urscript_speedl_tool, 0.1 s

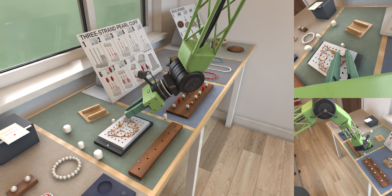R -81 399 576, -82 58 -4, -4 0 100, 16. Camera 446, -1 50 86, 100 2 0

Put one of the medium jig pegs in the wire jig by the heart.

speedl(in_tool([-0.013, 0.000, 0.009, 0.00, 0.00, 0.00]), a=5)
rq_move(228)
